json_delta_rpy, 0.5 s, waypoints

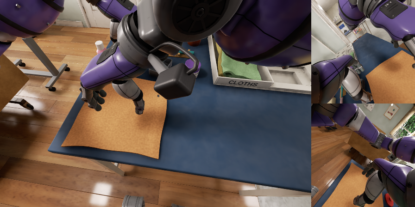R 336 106 121, 1 0 -100, 2 100 0, 70, tips 15 4 124, 21 89 125, 4 89 125, -12 90 122. L 495 105 123, 0 0 -100, 2 100 0, 69, tips 15 -4 124, 21 -89 125, 4 -89 125, -13 -90 121. Base. Head 8 56. Camera 198 10 354, 55 8 -83, 14 -99 0

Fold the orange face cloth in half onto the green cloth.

{"right": {"position": {"x": 0.4, "y": -0.6, "z": -0.2}, "thumb": {"thumb_x": 0.0, "thumb_y": -0.1, "thumb_z": 0.0}, "index": {"index_x": 0.0, "index_y": 0.2, "index_z": 0.0}, "middle": {"middle_x": 0.0, "middle_y": 0.2, "middle_z": 0.0}, "ring": {"ring_x": 0.0, "ring_y": 0.2, "ring_z": 0.0}}, "left": {"position": {"x": 0.0, "y": -0.5, "z": 0.0}, "grip": 0.73, "thumb": {"thumb_x": 0.0, "thumb_y": 0.1, "thumb_z": 0.0}, "index": {"index_x": 0.0, "index_y": -0.2, "index_z": 0.0}, "middle": {"middle_x": 0.0, "middle_y": -0.2, "middle_z": 0.0}, "ring": {"ring_x": 0.0, "ring_y": 0.3, "ring_z": 0.4}}, "base": {"forward": -12.8, "left": 28.3, "turn_left": 0.0}, "head": {"pan": 0.0, "tilt": -0.1}}
